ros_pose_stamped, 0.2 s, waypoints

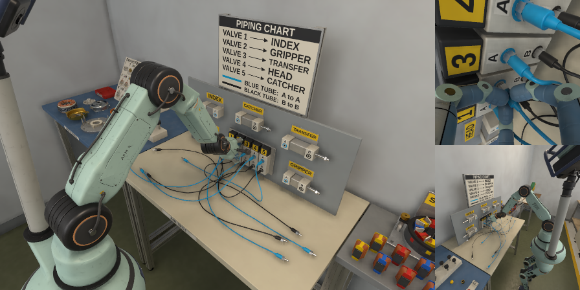R 651 68 117, 77 22 -60, -63 26 -73, 7, tips 0 -8 129, 11 6 133, -13 5 133. Base. Camera -125 -561 799, 61 58 -55, 69 -72 0
pose: {position: {x: 0.6508, y: 0.0679, z: 0.1175}, orientation: {x: -0.578, y: 0.681, z: -0.187, w: 0.409}}
gripper: {position: 0.0065}
thumb: {thumb_x: 0.0000, thumb_y: -0.0078, thumb_z: 0.1293}
index: {index_x: 0.0108, index_y: 0.0058, index_z: 0.1334}
middle: {middle_x: -0.0127, middle_y: 0.0051, middle_z: 0.1333}
base: {forward: 0.0000, left: 0.0000, turn_left: 0.000}

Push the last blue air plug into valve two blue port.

pose: {position: {x: 0.6518, y: 0.0685, z: 0.1168}, orientation: {x: -0.571, y: 0.676, z: -0.199, w: 0.421}}
gripper: {position: 0.0063}
thumb: {thumb_x: 0.0000, thumb_y: -0.0148, thumb_z: 0.1323}
index: {index_x: 0.0108, index_y: 0.0068, index_z: 0.1314}
middle: {middle_x: -0.0117, middle_y: 0.0061, middle_z: 0.1313}
base: {forward: -0.0001, left: 0.0000, turn_left: 0.000}
